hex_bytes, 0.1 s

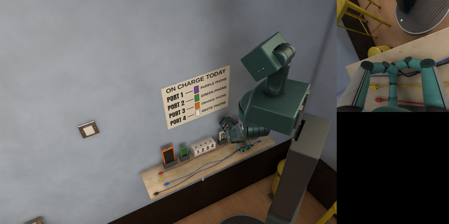R 368 1282 1049, 35 91 -21, -78 41 47, 6, tips 0 3 131, 13 8 136, -14 8 136. Base. Camera 1285, -8 65 76, 99 12 0

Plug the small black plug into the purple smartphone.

800800800800800800FFF8007F9812800800800800800800800800800
